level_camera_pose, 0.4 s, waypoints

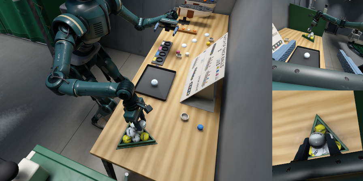R 23 680 400, 30 94 -16, -38 -3 -92, 41. L 176 545 977, -38 7 -92, -93 -3 37, 110. Base. Camera 794, 0 75 67, 100 0 0
R506670350530594484462497408041 L544636494462507408407497537110 B500500500

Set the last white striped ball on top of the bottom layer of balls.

R504671347530594484462497408037
